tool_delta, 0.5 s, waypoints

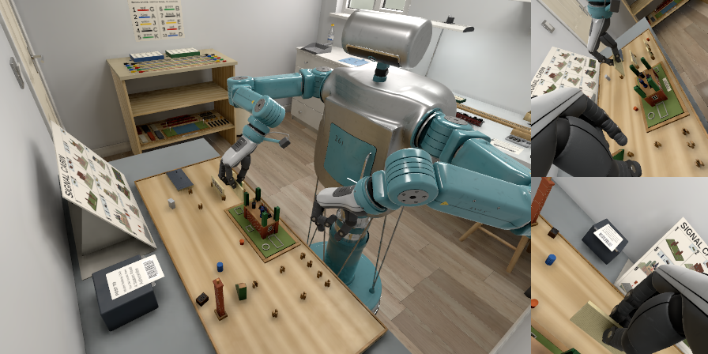R -66 515 670, -5 100 1, -84 -3 -55, 0, tips 15 39 124, 20 53 125, 4 54 125. L 153 448 430, 0 100 0, 80 0 -60, 12, tips 15 -27 125, 15 -66 126, 7 -43 74. Base. Camera 680, 2 59 81, 100 -4 0

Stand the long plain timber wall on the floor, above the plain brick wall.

R564470485498498500500t501512496i500492496m500497498 L500500500500500500499t500500500i500500500m500500499
